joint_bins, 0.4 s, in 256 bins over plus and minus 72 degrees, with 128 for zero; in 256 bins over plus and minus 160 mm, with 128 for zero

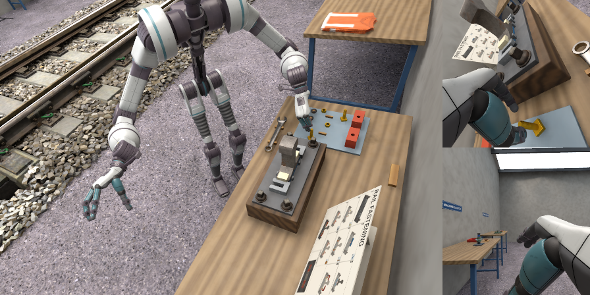R joints 3 36 22 115 -19 -47 90, 613 -670 274, 77 -22 -60, 21 -79 57, 119, tips 21 -14 152, 30 130 154, 6 130 155. L joints 10 42 -9 128 27 -67 -10, 540 298 112, 20 28 -94, -81 59 0, 18, tips 21 -31 153, 23 -85 154, 9 -54 93. Torso joints 520. Base. Camera 1362 -418 1112, -67 20 -71, 44 88 -17

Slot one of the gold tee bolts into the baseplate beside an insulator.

128 128 128 128 128 128 128 255 128 128 128 128 128 128 128 128 128 128 126 128 126 125 127 130 38 128 128 128 128 128 128 128 128 128 128 128 128 128
